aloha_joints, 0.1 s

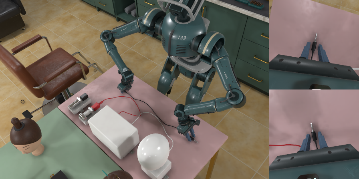R joints 75 41 -112 109 -117 85 -13, 370 -241 15, -1 -36 -93, -100 1 1, 27. L joints 67 56 -102 108 -127 87 -29, 378 344 16, 0 43 -90, 100 -2 -1, 27. Torso joints 361. Base. Camera 1087 741 1372, -42 -51 -75, -69 72 -10
[1.165, 0.976, -1.780, 1.882, -2.209, 1.526, -0.512, 0.25, 1.312, 0.719, -1.957, 1.895, -2.050, 1.484, -0.229, 0.24, 0.361, 0.000, 0.000, 0.000]

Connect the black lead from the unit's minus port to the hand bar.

[1.166, 0.974, -1.780, 1.880, -2.208, 1.527, -0.513, 0.00, 1.310, 0.717, -1.958, 1.893, -2.051, 1.483, -0.229, 0.00, 0.360, 0.000, 0.000, 0.000]
